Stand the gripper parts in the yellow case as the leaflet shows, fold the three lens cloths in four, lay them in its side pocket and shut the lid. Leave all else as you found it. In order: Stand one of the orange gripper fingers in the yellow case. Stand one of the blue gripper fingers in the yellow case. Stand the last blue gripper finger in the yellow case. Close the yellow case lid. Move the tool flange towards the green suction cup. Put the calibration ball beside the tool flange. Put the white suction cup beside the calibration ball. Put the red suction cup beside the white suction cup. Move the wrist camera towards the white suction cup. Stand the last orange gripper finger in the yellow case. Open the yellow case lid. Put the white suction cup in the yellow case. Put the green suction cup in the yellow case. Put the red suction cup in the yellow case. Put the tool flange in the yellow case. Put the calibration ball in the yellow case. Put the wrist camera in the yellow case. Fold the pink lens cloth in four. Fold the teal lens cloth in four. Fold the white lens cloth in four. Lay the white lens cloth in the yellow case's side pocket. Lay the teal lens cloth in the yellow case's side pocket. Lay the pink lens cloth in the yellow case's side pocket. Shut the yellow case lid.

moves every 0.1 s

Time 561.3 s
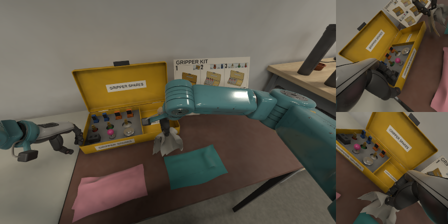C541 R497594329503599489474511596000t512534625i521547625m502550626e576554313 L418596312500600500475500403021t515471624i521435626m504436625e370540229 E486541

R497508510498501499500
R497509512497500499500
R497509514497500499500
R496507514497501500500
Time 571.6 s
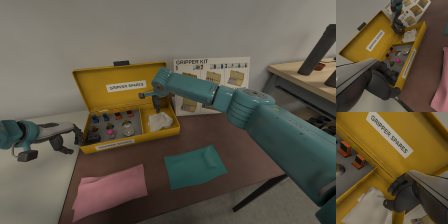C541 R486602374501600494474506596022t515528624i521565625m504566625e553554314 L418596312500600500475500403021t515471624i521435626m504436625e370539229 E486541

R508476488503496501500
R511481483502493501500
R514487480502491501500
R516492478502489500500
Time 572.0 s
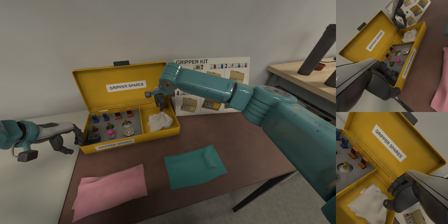C541 R491595367500600499464501593022t515528624i521565625m504566625e565552315 L418596312500600500475500403021t515471624i521435626m504436625e370540229 E486541

R515495478501489500500
R513495481500490501500
R510496485500492501500
R508497489500494500500
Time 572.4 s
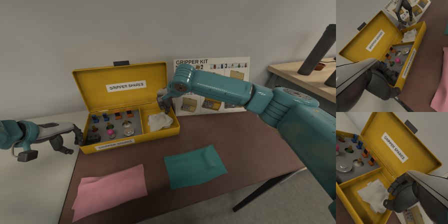C541 R496593359499600500452499587022t515528624i521565625m504566625e576553313 L418596312500600500475500403021t515471624i521435626m504436625e370540229 E486541

R504499494
hold
hold
hold
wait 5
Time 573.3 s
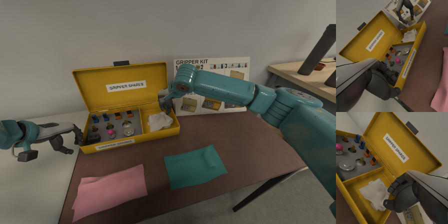C541 R497593359500600500450500587022t515528624i521565625m504566625e578552312 L418596312500600500475500403021t515471624i521435626m504436625e370539229 E486541

R498503506500502500500t500501500i500498500m500498500
R496506513500504500500t500504500i500495500m500495500e490499503
R494510520500507500500e486500503
R493511523500509500500t500504500
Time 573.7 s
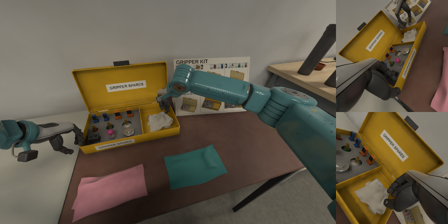C541 R495595363500600500455500589015t515531624i521562626m504562625e574552313 L418595312500600500475500403021t515471624i521435626m504436625e370539229 E486541

R493513523500510500500i500497499
R493515522501510500500t501509498i499493498m500497499
R495517519501509500500t500501500i500499500m500499500
R497519513501507500500t499498501i500502501
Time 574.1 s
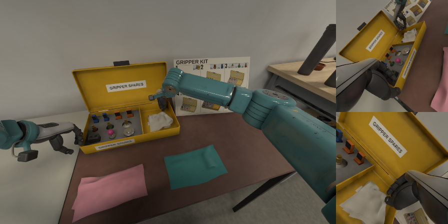C541 R493601373500600499468501595006t516537623i521557624m504559625e565555314 L418596312500600500475500403021t515471624i521435626m504436625e370539229 E486541

R498516509501505500500t499496501
R498511506500504500500m500501500
R499506503i500501500
hold
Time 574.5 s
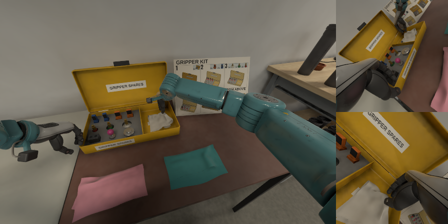C541 R492607375500600499474501597012t515533624i521560625m504560625e561557314 L418596312500600500475500403021t515471624i521435626m504436625e370539229 E486541

hold
hold
R500501500
R500503501
R500505501
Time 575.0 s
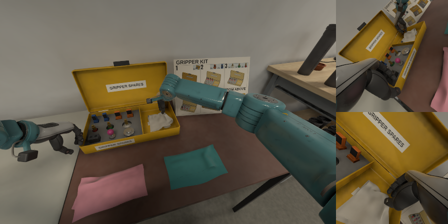C541 R492607376500600500474500597012t515533624i521560625m504560625e561557314 L418595312500600500475500403021t515471624i521435626m504436625e370539229 E486541

R499506501501500500500
R499506501
R500505501
R500505502
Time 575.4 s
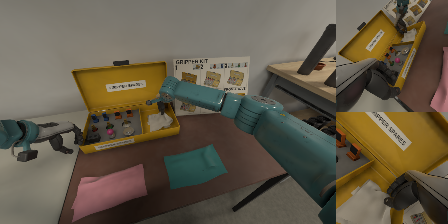C541 R492610376500600500474500597012t515533624i521560625m504560625e561559314 L418596312500600500475500403021t515471624i521435626m504436625e370539229 E486541

R500506502
R500506501
R500505501
R500505501
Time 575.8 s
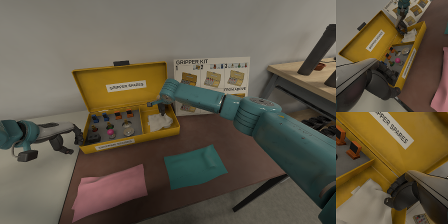C541 R492612377500600500474500597012t515533624i521560625m504560625e560560313 L418595312500600500475500403021t515471624i521435626m504436625e370539229 E486541

R499506501
R499506501
R499505502
R500505502
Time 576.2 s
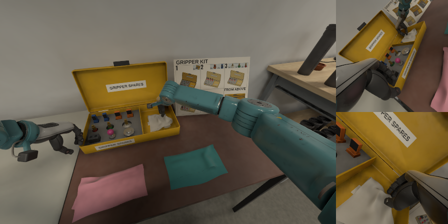C541 R491614377500600500474500597012t515533624i521560625m504560625e559561313 L418595312500600500475500403021t515471624i521435626m504436625e370539229 E486541

R500506501
R500506501
R500505501
R500506501
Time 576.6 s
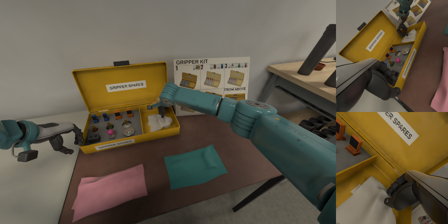C541 R491617378500600500474500597012t515533624i521560625m504560625e558562313 L418595312500600500475500403021t515471624i521435626m504436625e370539229 E486541

R500506501
R500505501
R500504501
R500500500
